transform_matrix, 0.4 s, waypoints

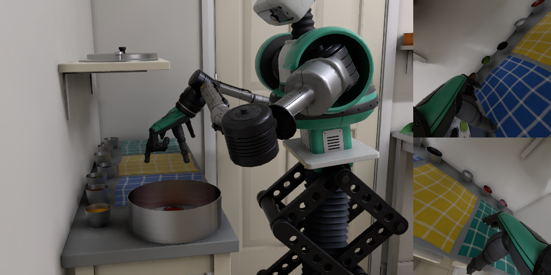R 405 -438 882, 0 0 -100, 100 0 0, 96, tips 15 -12 123, 21 106 124, 4 106 125, -13 107 122, -28 104 102. L 429 65 924, 1 4 -100, -99 12 -1, 63, tips 15 7 124, 15 -98 126, 6 -44 75, -10 -40 66, -22 -39 60. Base. Camera 378 1169 1211, -5 -98 -21, -100 6 -2
right matrix: 0.000 1.000 0.000 0.405 1.000 0.000 0.000 -0.438 0.000 0.000 -1.000 0.882; gripper: 0.096; thumb: 0.015 -0.012 0.123; index: 0.021 0.106 0.124; middle: 0.004 0.106 0.125; ring: -0.013 0.107 0.122; little: -0.028 0.104 0.102
left matrix: -0.117 -0.993 0.012 0.429 -0.992 0.118 0.036 0.065 -0.037 -0.008 -0.999 0.924; gripper: 0.063; thumb: 0.015 0.007 0.124; index: 0.015 -0.098 0.126; middle: 0.006 -0.044 0.075; ring: -0.010 -0.040 0.066; little: -0.022 -0.039 0.060
base: 0.000 0.000 0.000

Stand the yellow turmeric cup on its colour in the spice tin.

right matrix: 0.000 1.000 -0.001 0.405 1.000 0.000 0.000 -0.437 0.000 -0.001 -1.000 0.882
left matrix: -0.366 -0.929 0.057 0.440 -0.925 0.370 0.092 0.066 -0.107 -0.019 -0.994 0.912; gripper: 0.056; thumb: 0.015 0.001 0.126; index: 0.015 -0.092 0.126; middle: 0.006 -0.044 0.073; ring: -0.010 -0.040 0.065; little: -0.021 -0.039 0.059
